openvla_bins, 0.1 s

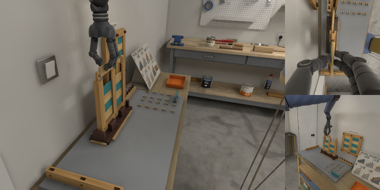R -162 -130 815, 0 89 46, 96 13 -25, 4, tips 0 -14 176, 15 12 178, -15 12 178. Base. Camera 637, 4 -88 -46

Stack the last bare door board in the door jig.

128 135 132 128 128 128 0 128 128 128 128 128 128 128 128 128 128 128 128
